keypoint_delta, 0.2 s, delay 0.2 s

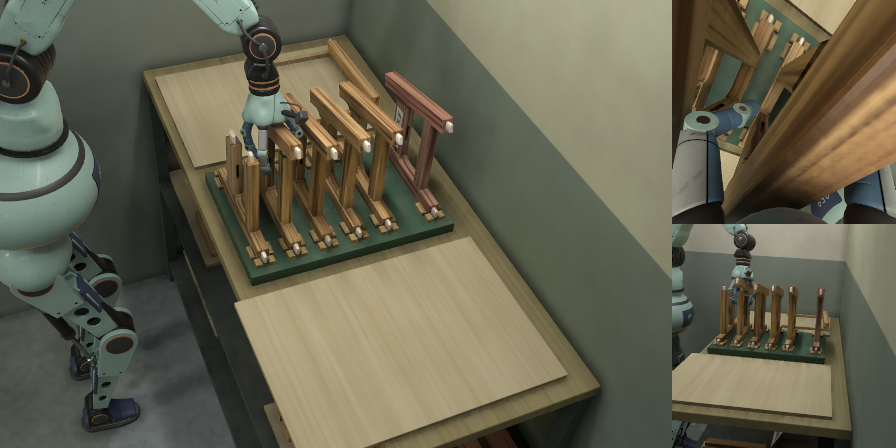R -56 1127 1258, 9 97 -22, -92 0 -39, 62, tips 0 -39 146, 33 19 146, -33 19 146. Base. Camera 1315, 5 72 69, 100 -7 0

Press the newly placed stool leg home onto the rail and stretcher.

R502524499496501498504501501t500499500i500500500m500500500 B500500500
